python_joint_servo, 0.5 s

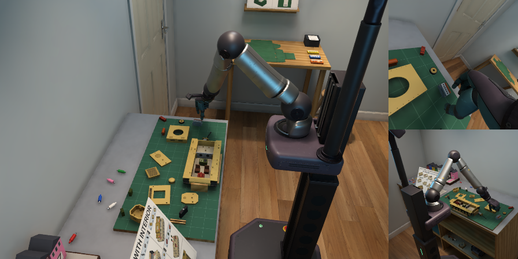R joints 1 49 -35 110 -29 -3 74, 472 -289 102, 0 0 -100, 44 -90 0, 26, tips 15 19 124, 15 75 125, 6 43 74, -10 40 66, -21 39 60. Torso joints 799. Base. Camera 291 1112 1010, 12 -81 -58, -99 -15 0
arm.servo_j([0.017, 0.863, -0.614, 1.922, -0.502, -0.044, 1.290])
arm.gripper.move(0.026)
arm.move_thumb(0.015, 0.019, 0.124)
arm.move_index(0.015, 0.075, 0.125)
arm.move_middle(0.006, 0.043, 0.074)
arm.move_ring(-0.010, 0.040, 0.066)
arm.move_little(-0.021, 0.039, 0.060)
torso.move(0.799)
base.move(0.000, 0.000, 0.000)

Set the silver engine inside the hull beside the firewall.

arm.servo_j([0.007, 0.956, -0.623, 1.746, -0.337, 0.293, 1.511])
arm.move_thumb(0.015, 0.018, 0.124)
arm.move_middle(0.006, 0.044, 0.074)
arm.move_ring(-0.010, 0.040, 0.065)
torso.move(0.798)
